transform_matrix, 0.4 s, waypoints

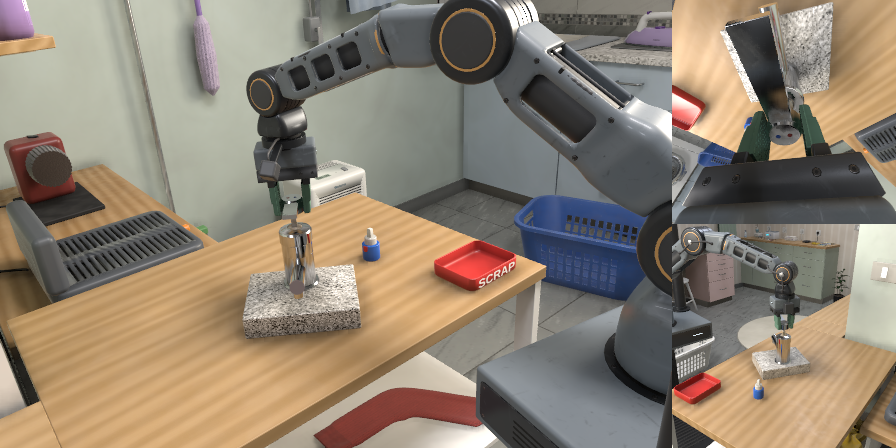R 572 263 190, 0 0 -100, 40 92 0, 37. Camera -257 552 546, 83 -37 -42, -44 -90 -8
matrix: -0.916 0.402 -0.001 0.572 0.402 0.916 -0.004 0.263 -0.001 -0.004 -1.000 0.190; gripper: 0.037

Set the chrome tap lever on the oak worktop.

matrix: -0.883 0.468 0.034 0.544 0.467 0.884 -0.020 0.275 -0.039 -0.002 -0.999 0.200; gripper: 0.027
